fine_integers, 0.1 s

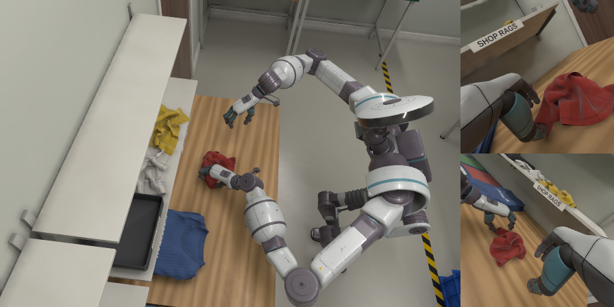R 702 -192 954, 9 3 -100, 90 42 9, 55, tips 21 20 153, 30 96 155, 5 96 155. L 795 59 818, 38 -15 -91, -85 33 -41, 55, tips 21 -21 153, 30 -96 154, 6 -96 155. Base. Camera 713 890 2194, 1 -59 -81, -99 -10 7
70213,-19164,95386,16574,26022,1166,5542,2099,2000,15318,3009,9558,15469,530,9606,15450,79529,5932,81825,-16136,23648,-5044,5468,2138,-2070,15309,3005,-9569,15442,562,-9587,15476,0,0,0

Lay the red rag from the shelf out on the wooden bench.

70216,-19160,95388,16575,26023,1169,5569,2111,2006,15318,3005,9549,15470,535,9570,15446,79528,5932,81424,-16128,23652,-5042,5464,2147,-2011,15310,3003,-9581,15442,566,-9521,15471,-9,0,-1
